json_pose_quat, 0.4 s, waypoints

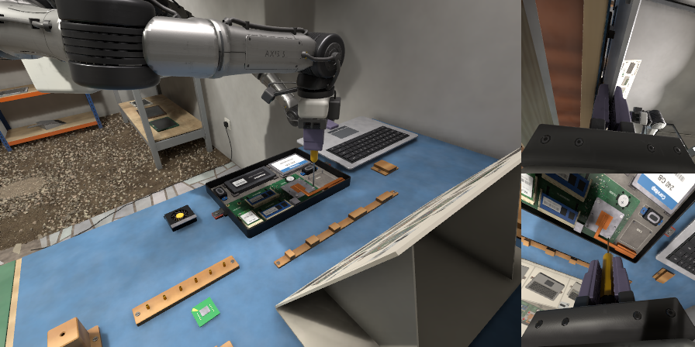R 611 -134 139, 1 0 -100, 1 100 0, 16. L 639 231 12, 75 -66 0, 0 0 100, 5. Base. Camera 659 -672 406, -26 80 -54, 96 26 -7
{"right": {"position": [0.611, -0.134, 0.139], "rotation": [0.003, 0.006, 1.000, 0.001], "gripper": 0.016}, "left": {"position": [0.639, 0.231, 0.012], "rotation": [0.643, 0.644, 0.293, 0.293], "gripper": 0.005}, "base": [0.000, 0.000, 0.000]}

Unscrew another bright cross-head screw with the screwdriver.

{"right": {"position": [0.613, -0.131, 0.139], "rotation": [0.002, 0.475, 0.880, 0.002], "gripper": 0.000}, "left": {"position": [0.639, 0.231, 0.013], "gripper": 0.000}}
